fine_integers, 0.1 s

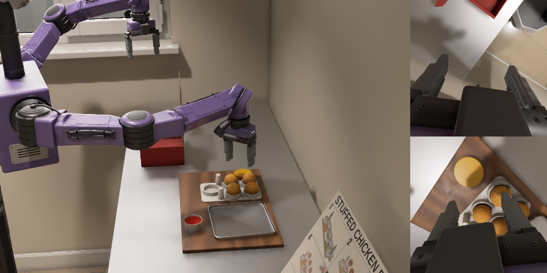R 665 -316 90, 4 4 -100, 54 -84 -1, 70. L 522 210 327, 0 0 -100, -100 -7 0, 94. Base. Camera -21 -1754 880, 34 85 -41, 92 -38 -3
66537,-31573,9044,-29916,-8811,-817,6997,52161,21049,32704,-22997,21368,-48,9400,0,0,0

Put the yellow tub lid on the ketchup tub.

68891,-28486,7523,-29683,-9456,-1296,6997,52104,21023,32736,-22998,21371,-51,9400,-2,0,-1
